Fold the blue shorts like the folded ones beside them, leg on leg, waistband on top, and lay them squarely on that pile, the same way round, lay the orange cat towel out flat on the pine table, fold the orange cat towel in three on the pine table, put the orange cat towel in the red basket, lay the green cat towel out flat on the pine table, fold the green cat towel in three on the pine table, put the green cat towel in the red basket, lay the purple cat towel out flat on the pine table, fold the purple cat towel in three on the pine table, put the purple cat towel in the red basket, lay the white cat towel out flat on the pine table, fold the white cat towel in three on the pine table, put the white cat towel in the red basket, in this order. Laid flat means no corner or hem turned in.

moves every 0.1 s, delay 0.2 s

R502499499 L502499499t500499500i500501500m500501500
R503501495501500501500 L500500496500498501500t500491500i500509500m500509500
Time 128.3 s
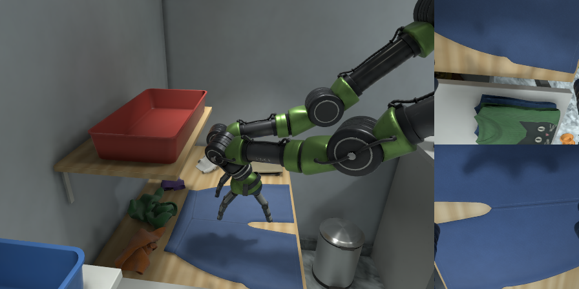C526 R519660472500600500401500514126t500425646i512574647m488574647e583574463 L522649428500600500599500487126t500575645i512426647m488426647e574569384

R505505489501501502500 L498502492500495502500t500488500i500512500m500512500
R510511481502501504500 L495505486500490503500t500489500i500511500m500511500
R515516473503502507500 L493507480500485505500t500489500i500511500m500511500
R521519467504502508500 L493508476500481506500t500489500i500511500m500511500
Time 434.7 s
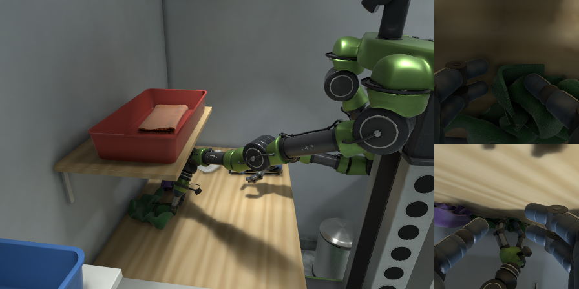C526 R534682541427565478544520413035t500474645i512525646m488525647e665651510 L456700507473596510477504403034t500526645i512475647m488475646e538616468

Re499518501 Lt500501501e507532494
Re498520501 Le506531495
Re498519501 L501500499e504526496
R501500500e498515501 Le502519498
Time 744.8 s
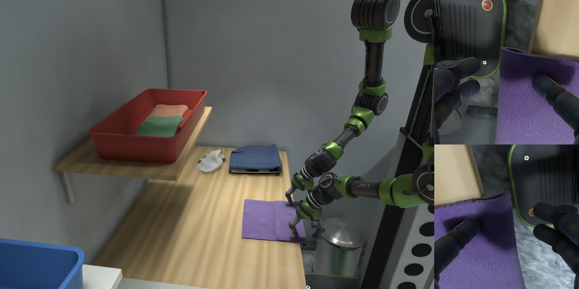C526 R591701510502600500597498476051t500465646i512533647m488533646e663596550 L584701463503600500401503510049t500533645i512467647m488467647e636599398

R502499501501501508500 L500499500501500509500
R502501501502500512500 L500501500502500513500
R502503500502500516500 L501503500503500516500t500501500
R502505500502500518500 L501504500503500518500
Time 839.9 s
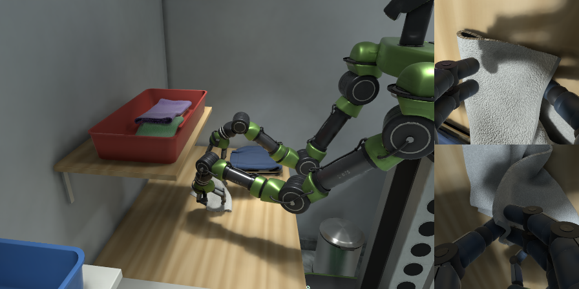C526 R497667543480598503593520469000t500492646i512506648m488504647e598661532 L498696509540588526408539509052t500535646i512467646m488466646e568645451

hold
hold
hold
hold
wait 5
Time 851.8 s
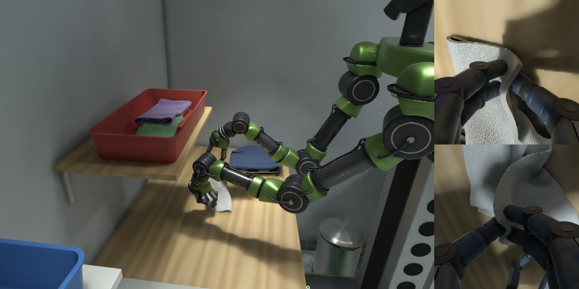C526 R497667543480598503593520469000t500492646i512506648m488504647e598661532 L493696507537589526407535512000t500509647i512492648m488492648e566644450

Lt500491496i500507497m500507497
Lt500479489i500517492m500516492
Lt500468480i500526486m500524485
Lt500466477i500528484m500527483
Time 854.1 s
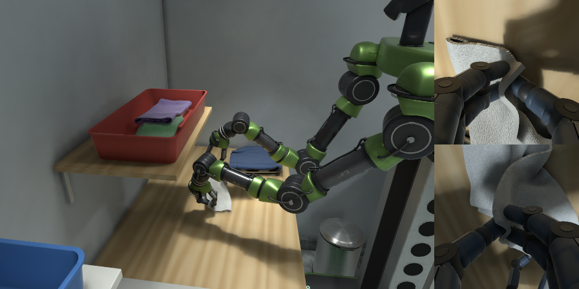C526 R497667543480598503593520469000t500492646i512506648m488504647e598661532 L494696507537589526407535512000t500506645i512495647m488495647e566644450

hold
hold
hold
hold
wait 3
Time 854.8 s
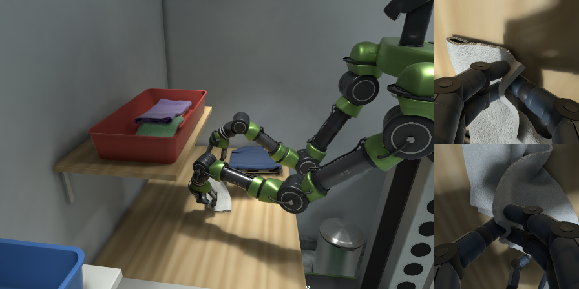C526 R497667543480598503593520469000t500492646i512506648m488504647e598661532 L494696507537589526407535512000t500506645i512495647m488495647e566644450

hold
hold
hold
hold
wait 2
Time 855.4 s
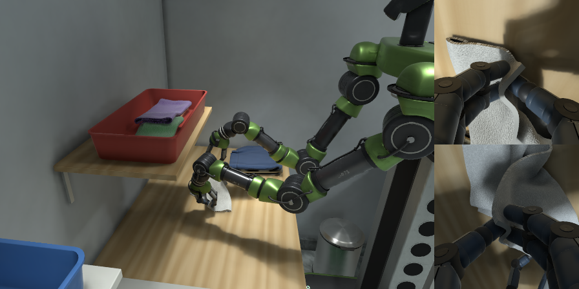C526 R497667543480598503593520469000t500492646i512506648m488504647e598661532 L494696507537589526407535512000t500506645i512495647m488495647e566644450

hold
hold
hold
hold
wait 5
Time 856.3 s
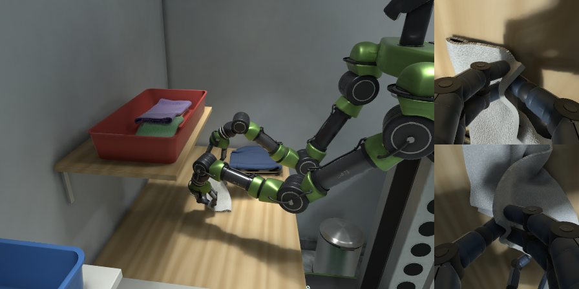C526 R497667543480598503593520469000t500492646i512506647m488504647e598661532 L494696507537589526407535512000t500506645i512495647m488495647e566644450

hold
hold
hold
L501499499500500501500
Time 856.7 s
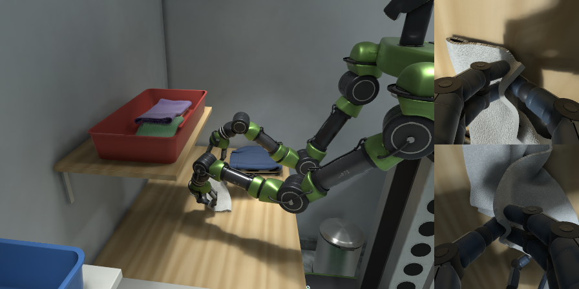C526 R497667543480598503593520469000t500492646i512506647m488504647e598661532 L494696507537589526407535512000t500506645i512495647m488495647e566644450

R501499501500500501500 L501496499499500503500
R502499503501500502500 L502492499499500506500
R504499506501499504500 L503487498499501510500
R506499507501499505500 L505484496499501514500
R507500506501499506500 L505481494499501516500
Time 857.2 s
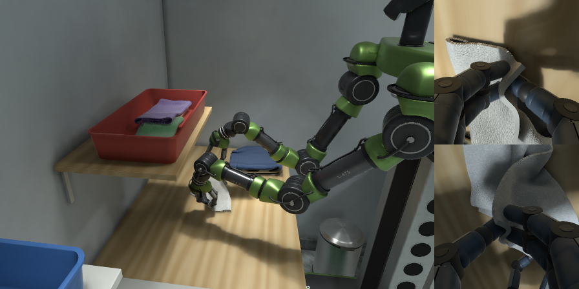C526 R497667544479598503593521469000t500492646i512506647m488504647e599661532 L493695507534590525406532511000t500506645i512495647m488495647e567646450

R507500504501499506500 L505480492498500516500
R506500501502499507500 L505480491498500516500
R506500499502499507500 L505481490498500516500
R506500496502499507500 L506481488498499517500
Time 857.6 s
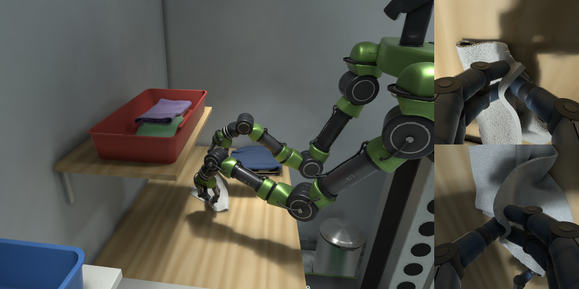C526 R498667546472596504592527471000t500492646i512506647m488504647e603663533 L494690505518595524402516512000t500506645i512495646m488495647e575652448

R507501493502499507500 L506481485498499517500
R507501491502498507500 L506480482498498517500
R507501489502498508500 L505481480498498516500
R507501487502498508500 L505481479497498516500
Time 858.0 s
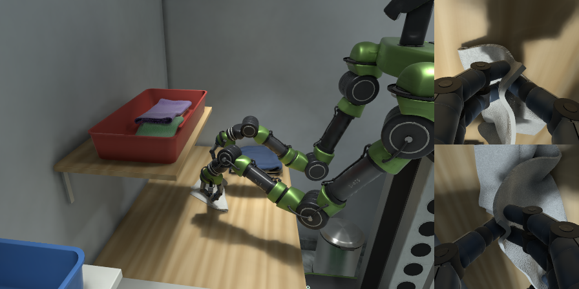C526 R500667546465593505589535473000t500492646i512506647m488504647e610665532 L495683501499598521401496511000t500506645i512495646m488495647e583657445

R507500486502498508500 L505483478497498516500
R507500485502498507500 L506484478497498516500
R507500484502498507500 L505485477498498516500
R506500482502499507500 L505486475498497517500
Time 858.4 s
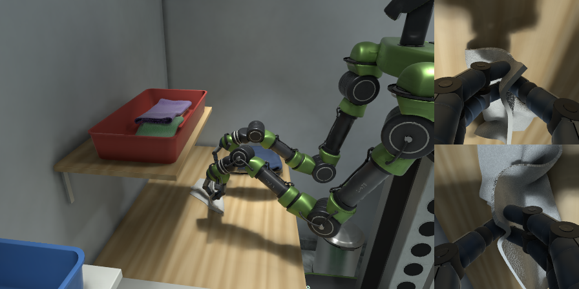C526 R502667541455589507586545476000t500492646i512506647m488504647e619668531 L497676494477596518403475509000t500506645i512495646m488495647e594663439

R506500480502499508500 L504487473498497517500
R505500478502499508500 L504488471497496517500
R505500476502498508500 L503489470497496516500
R504500476502498507500i500473484 L503491471497496515500
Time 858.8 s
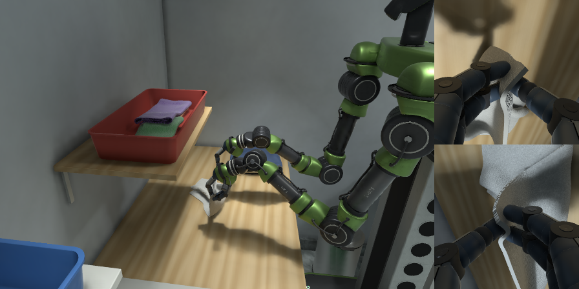C526 R504668534448585507582552479000t500492646i512506647m488504647e625669529 L498671486459590514410457507000t500506645i512495646m488495647e603667433

R503500477502499506500 L502493472498497513500
R503500482502500505500 L501495477498498511500
R502500486502500504500 L501497482499498508500
L501498489
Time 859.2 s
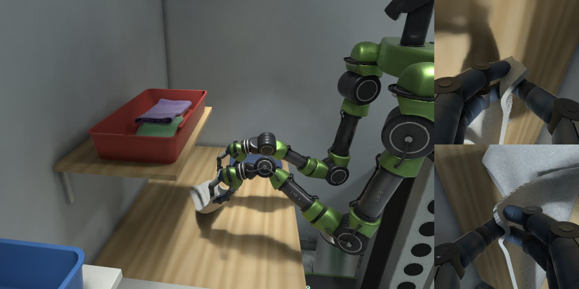C526 R505667527441581508579559481000t500492646i512505647m488504647e629669529 L498669477445583510417444505000t500506645i512495646m488495647e610668429

R501500498
L500499497
hold
hold
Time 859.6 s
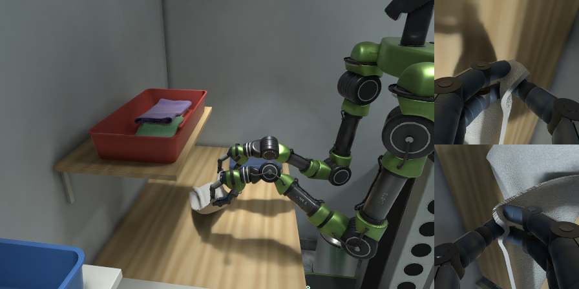C526 R505667523438578508576562482000t500492646i512505647m488504647e631669529 L498668473439579509421439504000t500506645i512495646m488495647e614669426

hold
hold
hold
hold
